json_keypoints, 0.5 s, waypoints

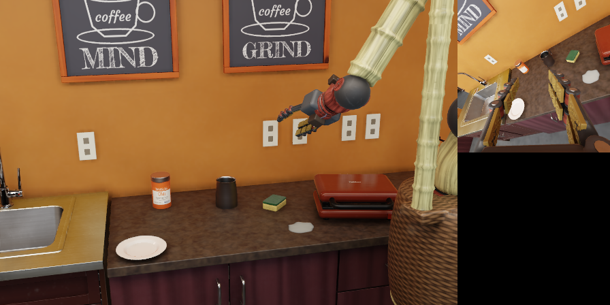R 345 347 1348, 89 12 -44, -15 -85 -51, 56. Camera -874 947 1664, 91 -30 -29, -32 -95 -2
{"arm": {"points": [238.2, 332.8, 1401.3, 350.4, 378.9, 1367.4, 339.3, 314.2, 1328.5]}}

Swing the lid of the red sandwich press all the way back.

{"arm": {"points": [296.2, 216.9, 1293.8, 411.1, 208.2, 1249.5, 378.8, 179.0, 1210.2]}}
